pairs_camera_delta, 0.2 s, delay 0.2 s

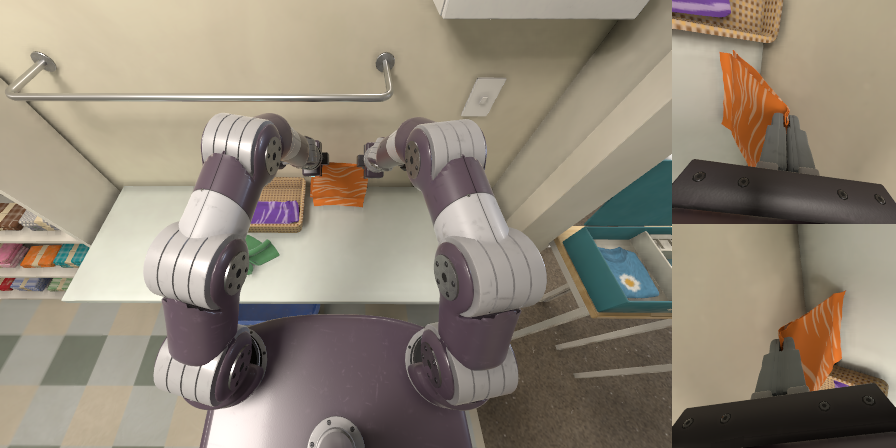R 99 -187 862, -7 -11 99, 0 99 11, 2. L -57 -194 860, 10 -11 99, -1 -99 -11, 5. Base. Head 0 57. Camera 875, 0 -54 -84

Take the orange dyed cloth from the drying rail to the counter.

R: position x=+0 y=+24 z=-3 rotation rx=-3.3 ry=+0.0 rz=+0.0 grip=+1 | L: position x=+0 y=+25 z=-4 rotation rx=-3.1 ry=+0.0 rz=+0.0 grip=-1
